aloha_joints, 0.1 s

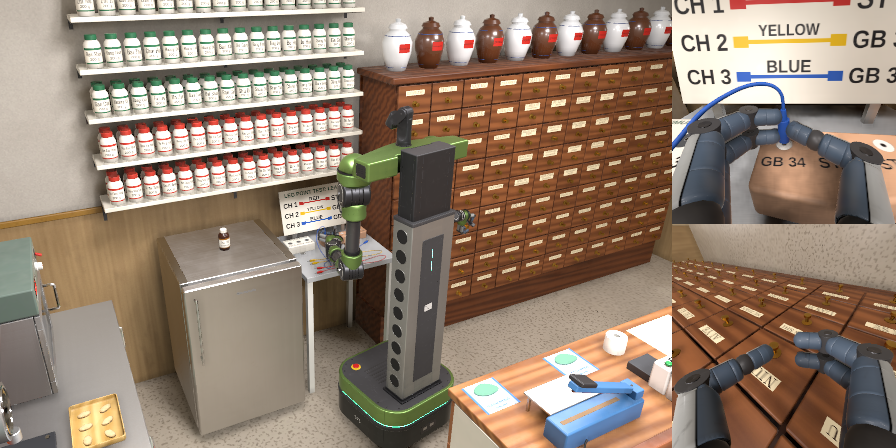R joints 69 -11 112 142 27 49, 222 -710 55, 17 -64 -75, 8 77 -64, 20, tips 0 -19 130, 12 18 131, -12 18 131. L joints -22 -1 86 91 -25 -8, 631 -16 63, 99 -13 -2, -14 -98 -11, 4, tips 0 10 127, 12 -10 130, -12 -10 130. Torso joints 500. Base. Camera -1659 1605 1385, 73 -54 -41, -60 -80 0
[-0.385, -0.025, 1.495, 1.591, -0.444, -0.134, 0.03, 0.000, 0.010, 0.127, 0.012, -0.010, 0.130, -0.012, -0.010, 0.130, 1.208, -0.184, 1.957, 2.472, 0.466, 0.849, 0.16, 0.000, -0.019, 0.130, 0.012, 0.018, 0.131, -0.012, 0.018, 0.131, 0.500, 0.000, 0.000, 0.000]

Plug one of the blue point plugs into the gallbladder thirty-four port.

[-0.385, -0.018, 1.451, 1.659, -0.446, -0.208, 0.00, 0.000, -0.002, 0.119, 0.012, 0.001, 0.123, -0.012, 0.001, 0.123, 1.206, -0.183, 1.957, 2.469, 0.468, 0.851, 0.16, 0.000, -0.020, 0.130, 0.012, 0.018, 0.131, -0.012, 0.018, 0.131, 0.500, 0.000, 0.000, 0.000]
